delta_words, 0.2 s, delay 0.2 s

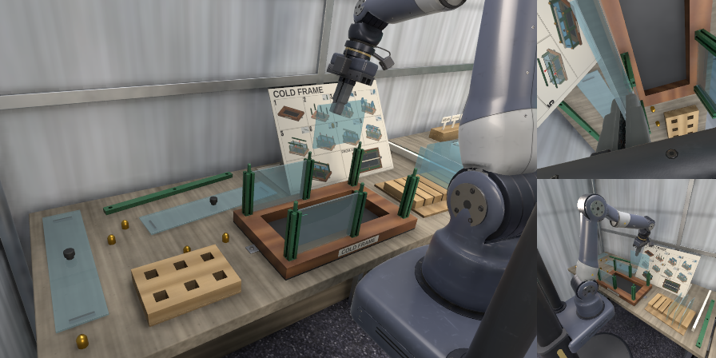R 179 240 853, -26 95 -16, 53 0 -85, 3. Base. Camera 504, 3 46 89, 100 -6 0

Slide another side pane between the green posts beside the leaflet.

R down 11 away 1 close 3 B500500500
